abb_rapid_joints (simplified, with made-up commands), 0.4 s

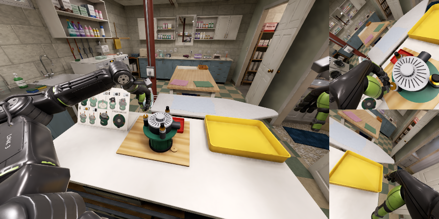R joints 117 44 -92 84 -97 81 -137, 577 -238 1209, -1 0 -100, 100 -4 -1, 96, tips 15 -12 123, 21 106 124, 4 106 125, -13 107 122, -28 104 102. L joints 115 73 -95 109 80 -77 39, 480 355 1127, -1 0 -100, -100 -4 1, 9, tips 15 -31 124, 24 -54 125, 7 -56 126, -10 -43 56, -22 -42 51. Torso joints 439. Base. Camera 101 43 1428, 74 39 -55, 47 -88 0
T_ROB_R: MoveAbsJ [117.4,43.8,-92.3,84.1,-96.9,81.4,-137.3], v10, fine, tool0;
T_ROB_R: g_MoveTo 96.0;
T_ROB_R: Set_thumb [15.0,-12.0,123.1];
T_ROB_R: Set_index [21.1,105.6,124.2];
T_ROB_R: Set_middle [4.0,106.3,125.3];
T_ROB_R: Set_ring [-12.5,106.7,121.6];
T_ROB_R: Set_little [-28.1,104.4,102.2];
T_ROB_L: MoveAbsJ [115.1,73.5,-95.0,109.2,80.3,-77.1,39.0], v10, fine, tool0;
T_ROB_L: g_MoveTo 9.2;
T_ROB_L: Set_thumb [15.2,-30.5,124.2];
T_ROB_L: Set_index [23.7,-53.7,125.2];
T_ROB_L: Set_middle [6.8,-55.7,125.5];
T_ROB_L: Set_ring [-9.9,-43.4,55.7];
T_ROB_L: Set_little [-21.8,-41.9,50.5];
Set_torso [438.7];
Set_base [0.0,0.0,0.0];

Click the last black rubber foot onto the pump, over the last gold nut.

T_ROB_L: MoveAbsJ [114.9,73.7,-95.1,109.2,80.0,-77.0,38.8], v10, fine, tool0;
T_ROB_L: g_MoveTo 0.0;
T_ROB_L: Set_thumb [15.3,-42.4,120.9];
T_ROB_L: Set_index [22.6,-49.8,123.9];
T_ROB_L: Set_middle [5.6,-47.8,122.3];
T_ROB_L: Set_ring [-10.1,-43.6,55.5];
T_ROB_L: Set_little [-21.4,-41.9,50.5];
Set_base [-0.1,-0.2,0.0];
